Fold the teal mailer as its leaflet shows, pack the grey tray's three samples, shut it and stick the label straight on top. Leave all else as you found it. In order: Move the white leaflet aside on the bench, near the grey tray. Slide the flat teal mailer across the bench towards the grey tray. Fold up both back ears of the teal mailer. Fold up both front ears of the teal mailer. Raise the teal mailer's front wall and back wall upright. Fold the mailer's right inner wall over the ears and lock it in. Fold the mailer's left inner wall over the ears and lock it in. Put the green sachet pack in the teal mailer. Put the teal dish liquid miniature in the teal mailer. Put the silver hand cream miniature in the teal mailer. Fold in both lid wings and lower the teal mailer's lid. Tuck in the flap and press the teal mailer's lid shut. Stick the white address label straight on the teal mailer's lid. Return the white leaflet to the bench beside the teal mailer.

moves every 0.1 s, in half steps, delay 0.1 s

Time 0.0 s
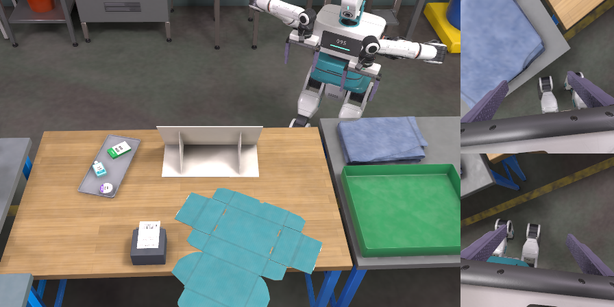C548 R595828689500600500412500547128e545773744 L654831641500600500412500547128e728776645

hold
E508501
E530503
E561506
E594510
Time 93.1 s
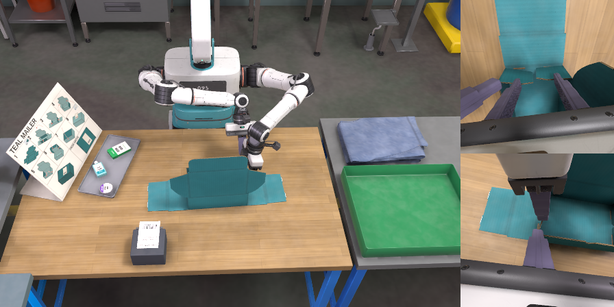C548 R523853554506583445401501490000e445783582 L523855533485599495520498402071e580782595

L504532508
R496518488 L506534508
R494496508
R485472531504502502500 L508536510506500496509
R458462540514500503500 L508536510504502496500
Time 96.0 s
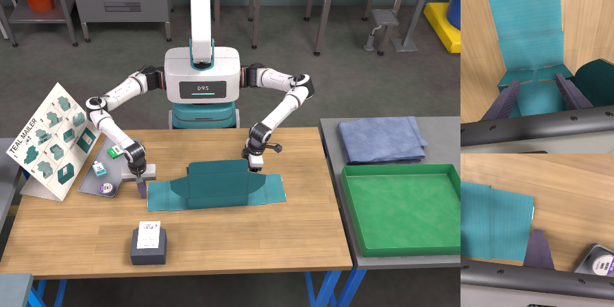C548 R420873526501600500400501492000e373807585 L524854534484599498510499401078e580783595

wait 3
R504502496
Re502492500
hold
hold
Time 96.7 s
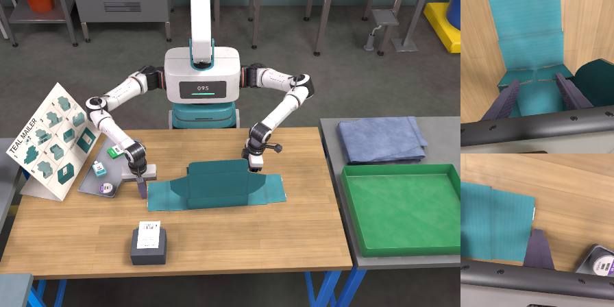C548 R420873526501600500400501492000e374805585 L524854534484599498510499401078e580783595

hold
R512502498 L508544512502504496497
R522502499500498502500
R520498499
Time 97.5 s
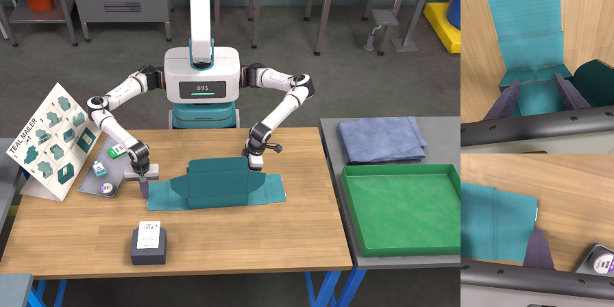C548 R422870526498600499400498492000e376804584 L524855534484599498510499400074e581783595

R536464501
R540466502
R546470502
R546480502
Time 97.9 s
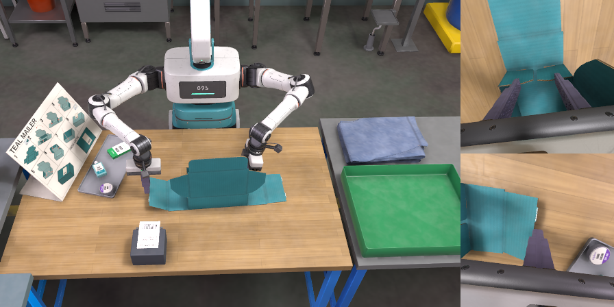C548 R425862526497600499400497492000e379800583 L524855534484599497510499400074e581784595

R540492502502498494540
R528504501502498494540
R516514499500498496540
R510518498500498496540
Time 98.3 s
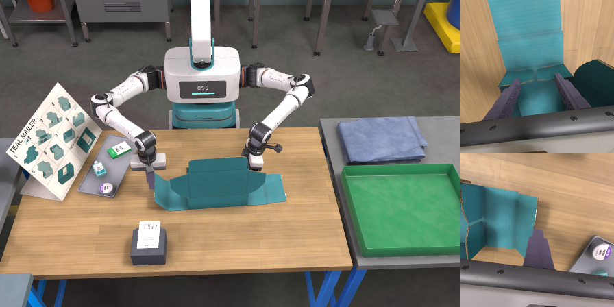C548 R429857527498600500400498492007e381799582 L524855534484599497510499400074e581784595

R506518498502500496540
R508512498500500492535
R516512499501500486500
R534494501503500480500
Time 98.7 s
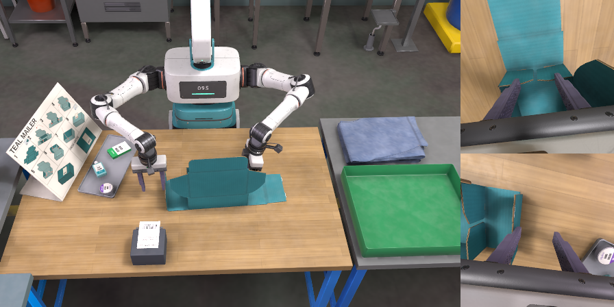C548 R432861527504600500400504491074e379801582 L524855534484599497509499400074e581784595

R550474504503500476500
R562466505503500474500
R568468505503500474500
R576478505503500474500
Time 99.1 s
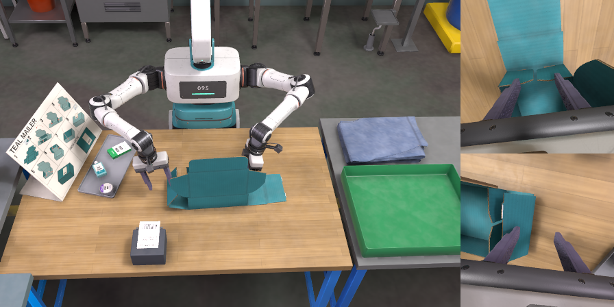C548 R442855528522598502403522491074e380802582 L524855534484599497509499400074e581784595

R584490505503500472500e510510492
R584506505503500472500
R578516505503500474476
R564514505501500480500
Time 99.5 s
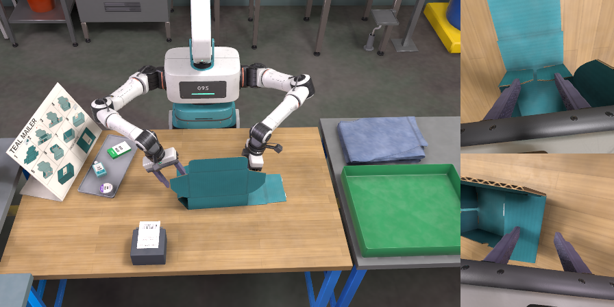C548 R460854529541591504409541492074e382806580 L524855534484599497509499400074e581784595

R546506502500500488500
R524502501
hold
hold
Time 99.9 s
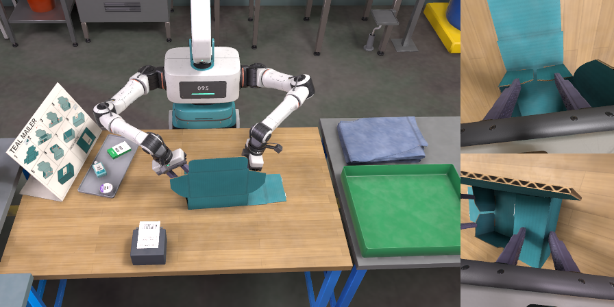C548 R468854530548588504413548492050e383808579 L524855534484599497509499400074e581784595

R500504498
hold
hold
hold
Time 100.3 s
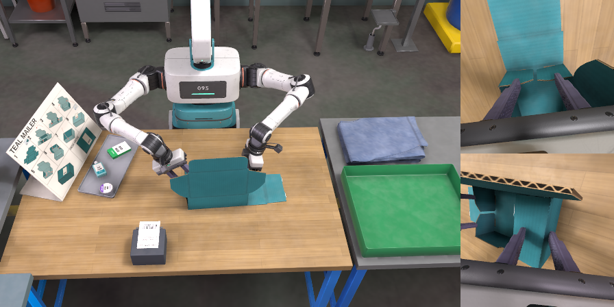C548 R468854530548587504413548492050e383808579 L524855534484599497509499400074e581784595

R504512494491502518500
R506520488481506533500
R509524482470510541500
R505530480462510542500
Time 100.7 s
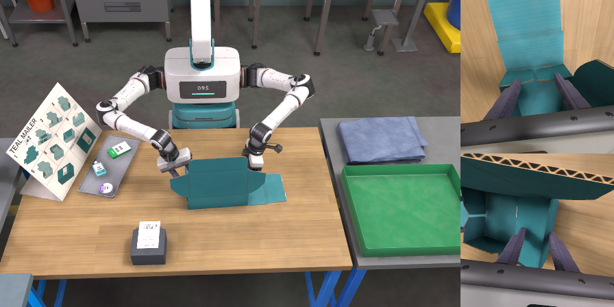C548 R469858528530595490405529491050e388802578 L524855534484599497509499400074e581784595

R503532476456508540500
R499532474452506536500
R489532472451506522500
R481530467450502506460e486500505
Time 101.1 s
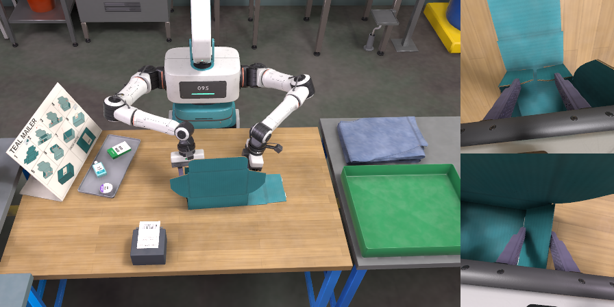C548 R470863524506589455400502491051e395796576 L524855534483599497509499400074e581784595

R473534465454502500460e474512507
R481524467460502496460
R485522469468502499500
R475522465476506503475
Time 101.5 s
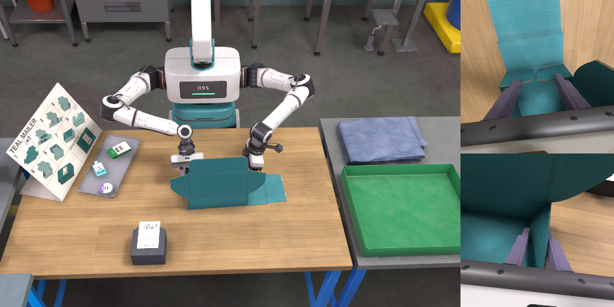C548 R468867520509571431401502488031e390799577 L525855534484599497509499400074e581784595

R477526467484506503500 L503544512504502494500
R479530471488508503500
R479534471488508502500
R479540471486508499500
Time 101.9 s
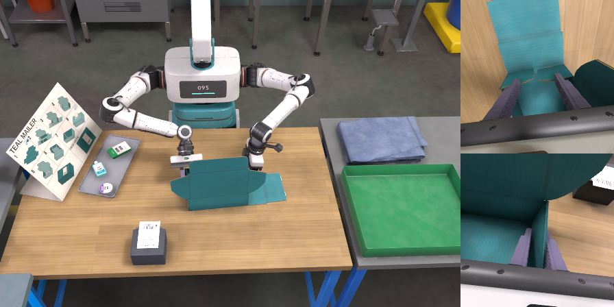C548 R467867519510563423401501488023e390802577 L525855534484599497509499400074e580784595

R477548471488508500500
R479556471494508502500
R479558471
hold
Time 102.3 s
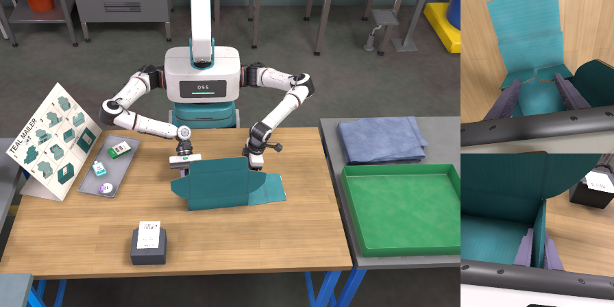C548 R467868519511555417401501488015e389804577 L525855534484599497509498400074e580784595

hold
hold
R487552473
R487550475508506504496
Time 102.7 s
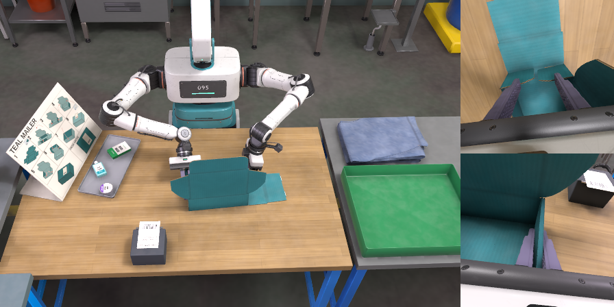C548 R466868519510555417401501489012e389805577 L525855534484599497509499400074e580784595

hold
R489542476
R493530478514504505500
R495518480520504505500
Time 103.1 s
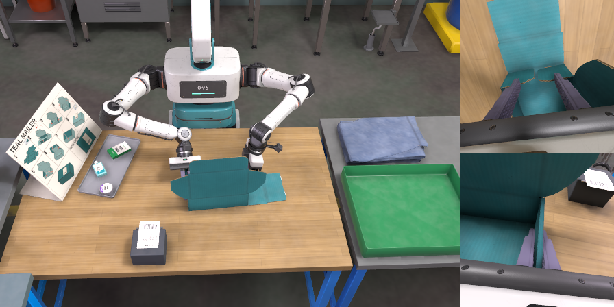C548 R466869519510557418401500489010e389805577 L525855534484599497509499400074e580784595

R497510482524506505500
R499502484522508505495
R498502488518510505495
R498508492516512503497
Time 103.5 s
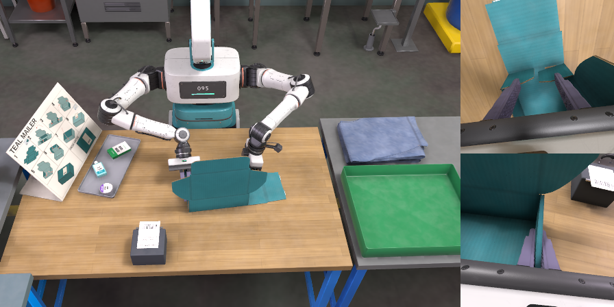C548 R466868517511562422401500486009e388802577 L525855534484599498510499400074e581784595

hold
R498514492512512500500
R494524490502512500500
R492530488494512502500
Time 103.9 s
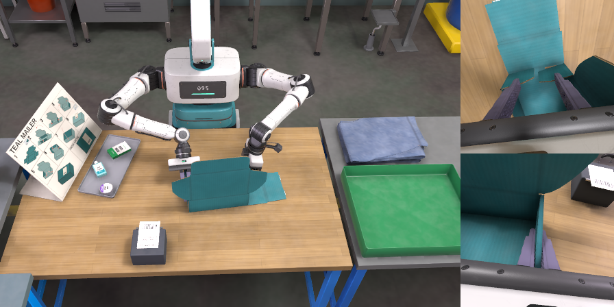C548 R466870517512562422401502486009e388803578 L524855534484599498509499400074e581784595

R492532488490512504500
R490538488
hold
hold
R490546490490512502500
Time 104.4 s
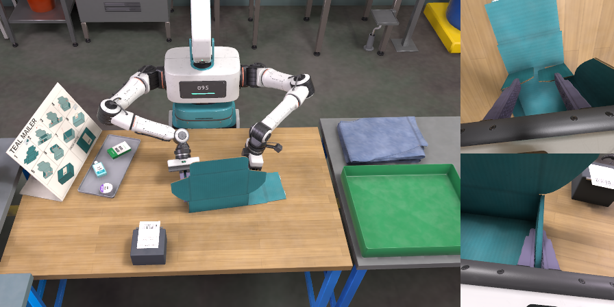C548 R466870517512561422401501486009e388804578 L524855534484599497509499400074e581784595

R490550490488512502500
R488552492
R488552492490512504508
hold
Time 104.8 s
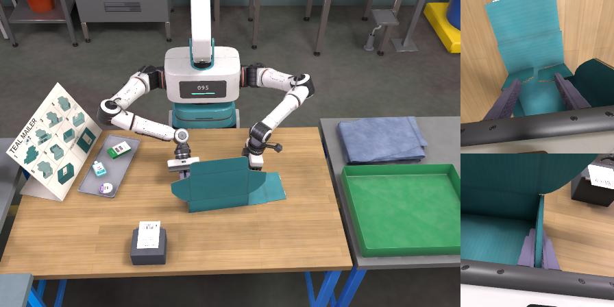C548 R466870517512560421401502486009e387804578 L524855534484599497509499400074e580784595

hold
hold
hold
hold
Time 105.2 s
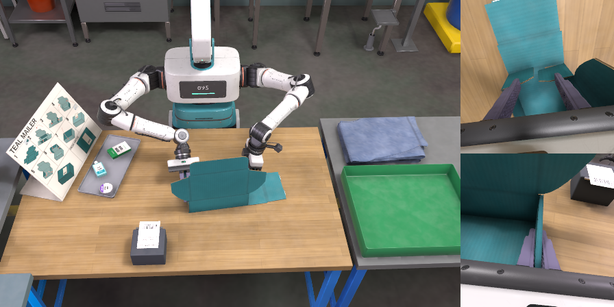C548 R466870517512559420401503487010e387805577 L524855534484599497509499400074e580784595

R488554492
R488556492492510508500
hold
hold
R492538494494508506500
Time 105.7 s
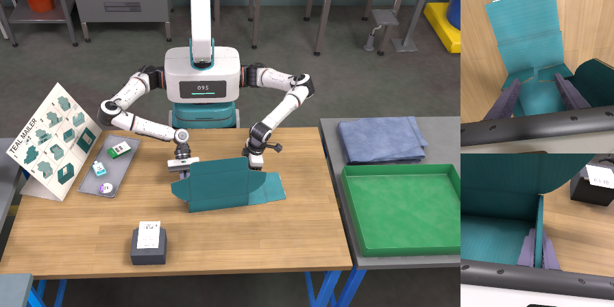C548 R466870517512558420401503487010e387805577 L525855534484599497509499400074e580784595

R496522498498504504500
R498510498500502502500
R500504500500500500510
R502502500502500500505
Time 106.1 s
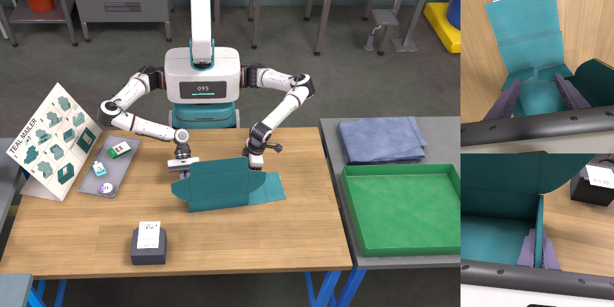C548 R466870517512558420401503487010e387805578 L525855534484599498509499400074e581784595

hold
hold
hold
hold
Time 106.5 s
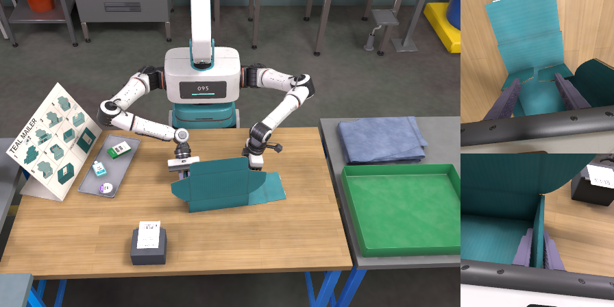C548 R466869517513559420401503487015e387805578 L525855534484599498509499400074e581784595

R498504496502500502500
R496502496512498506500
R498498494520496511500
R501500478516496507500e510474500
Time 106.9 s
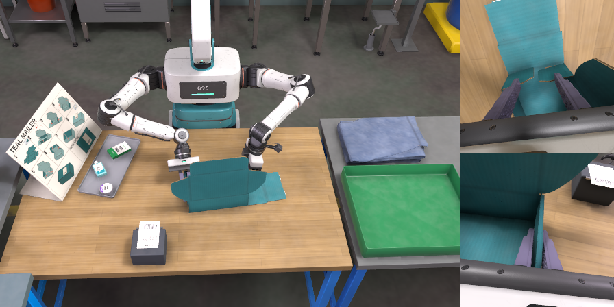C548 R466869517512564424401501486015e388801578 L525855534484599498509499400074e581784595

R503502464
R501504470
hold
hold
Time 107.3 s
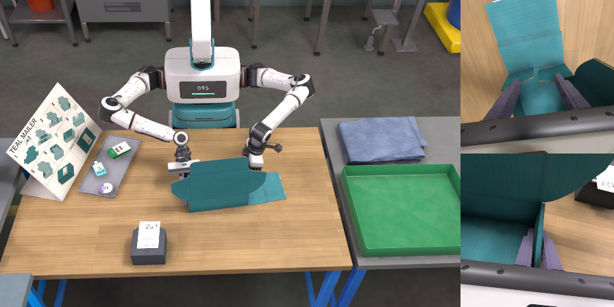C548 R466869513512568427401500484015e389800578 L525855534484599498509499400074e581783595

R498504494498500502494
hold
R498504494500502500500
hold
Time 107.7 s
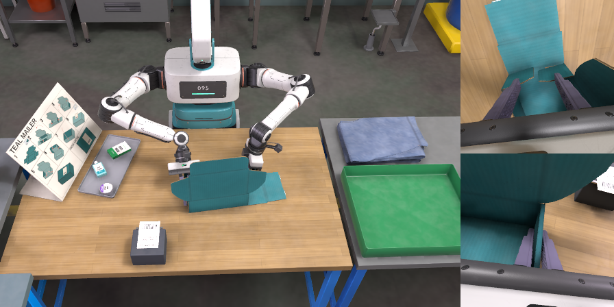C548 R466869513512567427401500484015e389800578 L525855534484599498509499400074e581783595

hold
R498504496500500502497
hold
hold
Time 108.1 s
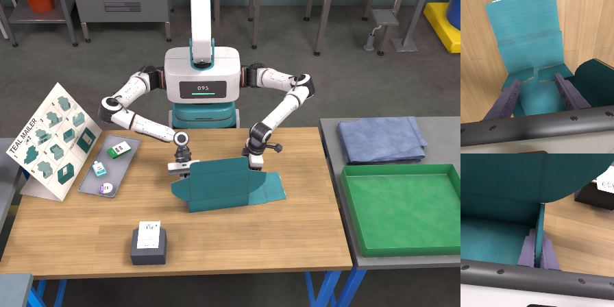C548 R466869513511568427401500484009e389800577 L525855534484599498509499400074e581783595

hold
hold
R498506494496500498500
R498510492492500498500
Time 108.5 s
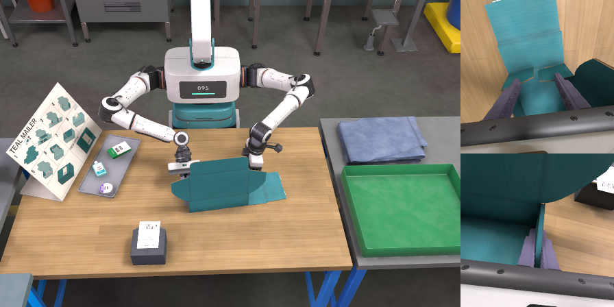C548 R466869513511568427401500484009e389800577 L525855534484599498509499400074e581783595

R496516490486500497500
R494522488480500497500
R492532490482500497500
R490542490482500497500
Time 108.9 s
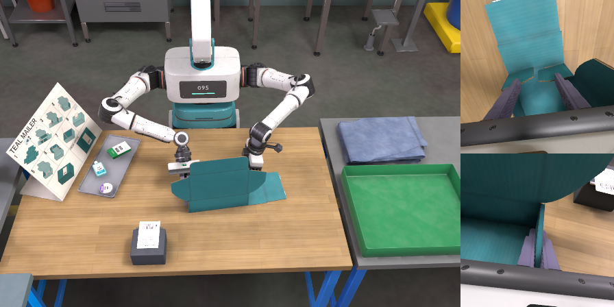C548 R466869512512564424401500484009e389801577 L525855534484599498509499400074e581783595

R490544492
hold
hold
R488552494488502496500
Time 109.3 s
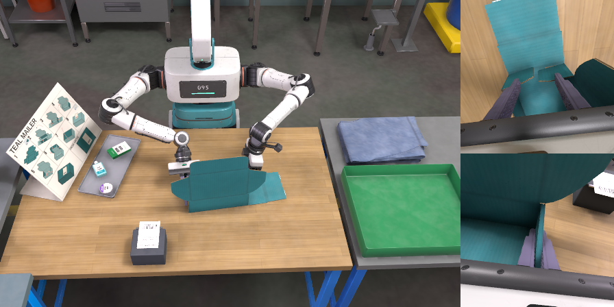C548 R467869512512562422401499484009e389802577 L525855535484599497509499400074e581784595

R488558496486502495500
R486560495
R484562499490504496500
R482564503
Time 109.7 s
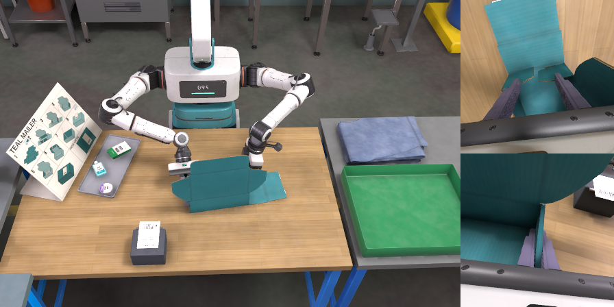C548 R467868511514560421402499482009e389803577 L525854535485599496510498400074e581783596

hold
R500506494502500500500 L500506494502500500500
hold
hold
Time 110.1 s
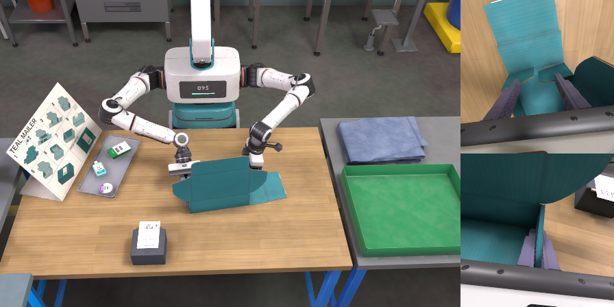C548 R468868510513565425402499482009e389800577 L525854534484599497510499401075e581783596

hold
L500506498
hold
R498508498 L502510498
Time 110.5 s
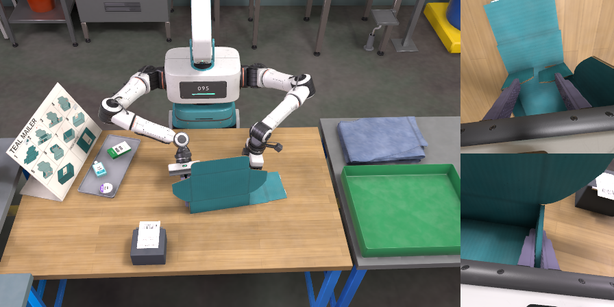C548 R468868511514563424402500482009e389801577 L525854534484599497510498400075e581783596

R498512498 L504514498500500500500
R496516498 L508516498500494500500
R496518498 L510512500500488498500
L510494500
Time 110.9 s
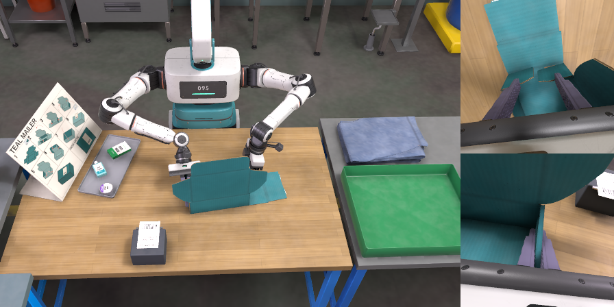C548 R468869511514564424402500482009e389801577 L526855534484599496514498401075e582783596

L498474498500500498460
L468462491494514500460
L437464481488528500460
L409474474486536499500e445484474
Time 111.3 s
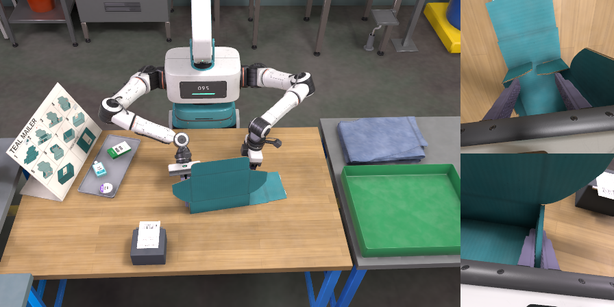C548 R468869511514564424402500482009e389801577 L519848533484599493504494400069e578781595

L391484470486536501460
L395492470484536501460
L409500474484536499470
R496516500490498500500 L415502476484534499500
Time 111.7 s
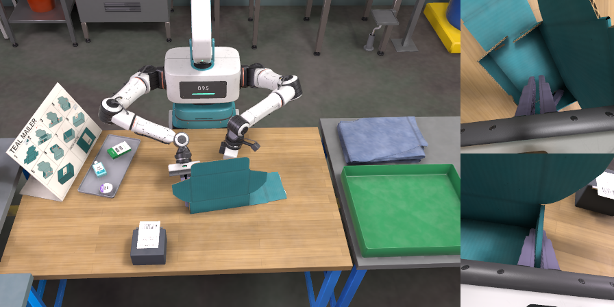C548 R468869511513564424402499482009e389801577 L497845527482598487476483404000e563780588

L417506475484534499500
L419508475484534499500
L421510475484536497500e443510484
L425512475484536497500e446510488
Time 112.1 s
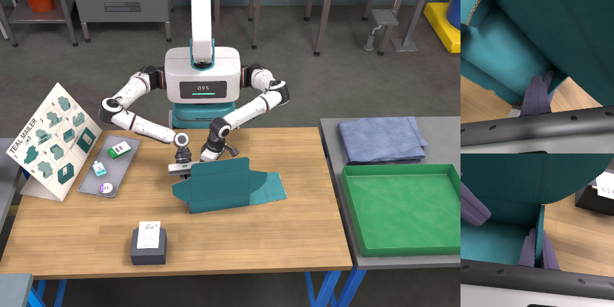C548 R467869511513564424402499482009e389801577 L479846522479596481452473417000e551782583

L433516477484532499500
L459512486490518500500
L486504495496506500500
L500502498
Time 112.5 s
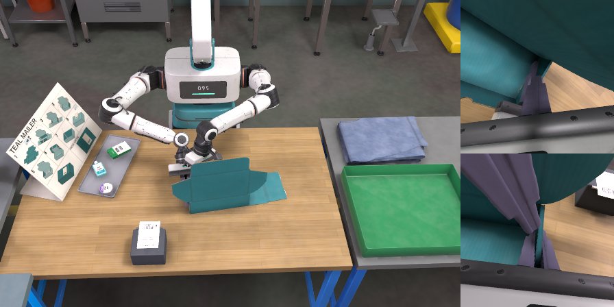C548 R467869511513564424402500482009e389801577 L470848519477595477439468427000e544784581

hold
hold
hold
L498500500
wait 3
R496516498 L490514494502500500500
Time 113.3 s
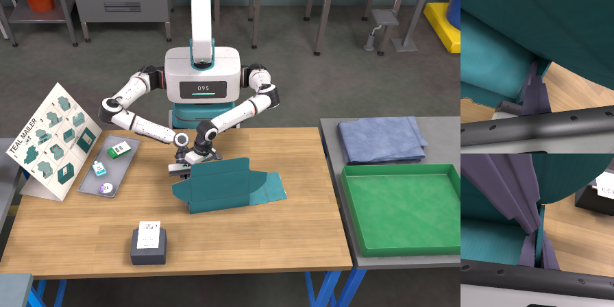C548 R467869511513564424402499482009e389801577 L470848519477594477439467427000e544784581

R496516496490500500500 L483526487
R494518496 L484528489502502500500
R494518496488500500500 L492524496
R494520496484500499500 L498520496
